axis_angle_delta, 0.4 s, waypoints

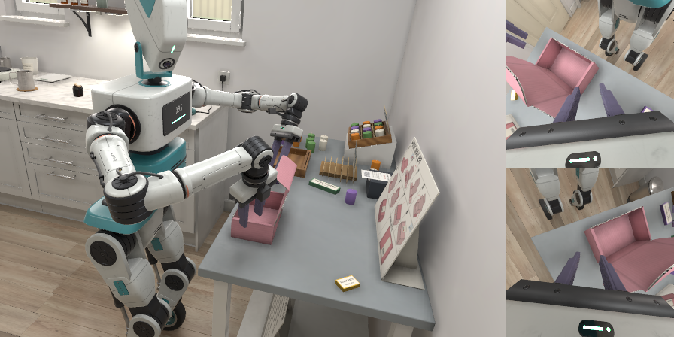R 442 -169 982, -8 37 -92, 51 81 28, 48. L 442 158 986, -17 -49 -86, -67 69 -26, 48. Base. Camera 623 -1055 1554, -19 89 -42, 97 24 7

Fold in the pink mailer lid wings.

right position: 1.3 -2.4 1.0; rotation: 0.54 0.52 -0.66 23.6
left position: 1.7 2.0 0.9; rotation: -0.53 0.57 0.63 27.7
base: 0.0 0.0 0.0
